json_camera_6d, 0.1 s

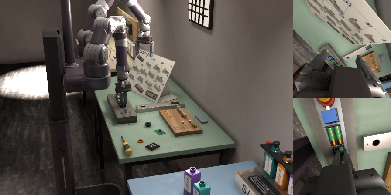R -143 28 2237, 1 93 38, 97 -10 23, 13. L -13 -287 2372, 0 93 37, 88 18 -44, 94. Base. Camera 938, 0 -93 -38
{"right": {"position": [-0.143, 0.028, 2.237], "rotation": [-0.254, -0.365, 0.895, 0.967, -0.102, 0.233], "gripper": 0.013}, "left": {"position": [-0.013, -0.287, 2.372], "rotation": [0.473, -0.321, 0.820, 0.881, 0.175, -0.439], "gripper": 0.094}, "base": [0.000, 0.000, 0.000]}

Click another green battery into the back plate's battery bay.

{"right": {"position": [-0.142, 0.029, 2.237], "rotation": [-0.254, -0.365, 0.896, 0.967, -0.102, 0.233], "gripper": 0.028}, "left": {"position": [-0.014, -0.287, 2.372], "rotation": [0.473, -0.321, 0.820, 0.881, 0.175, -0.439], "gripper": 0.094}, "base": [0.000, 0.000, 0.000]}
